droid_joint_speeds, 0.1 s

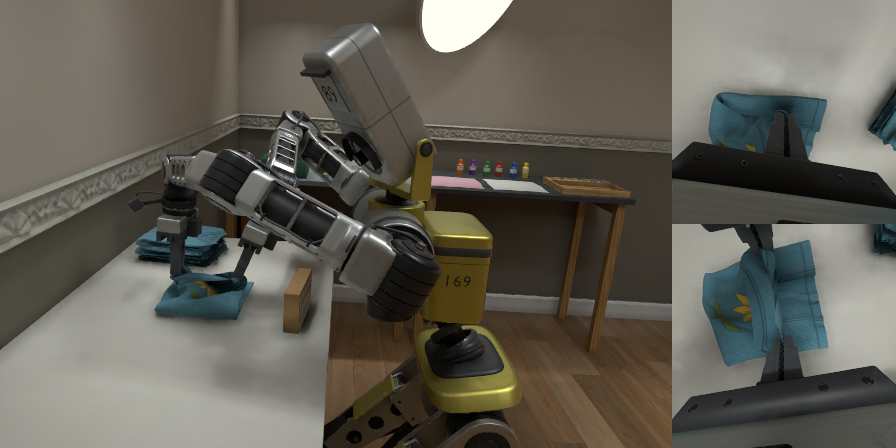R joints 125 37 -109 137 -90 75 -81, 342 -110 839, 37 0 -93, -2 -100 0, 3. L joints 114 -14 -113 56 -57 80 57, 473 -112 840, 5 0 -100, -10 -99 0, 3. Torso joints 218. Base. Camera 163 977 1255, -1 -96 -27, -100 0 6

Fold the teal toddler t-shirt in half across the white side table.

[-0.11, 0.18, -0.17, 0.11, -0.24, -0.07, -0.05, 1.00, -0.06, -0.15, -0.09, -0.06, -0.06, -0.18, 0.32, 1.00, 0.018, 0.000, 0.000, 0.00]
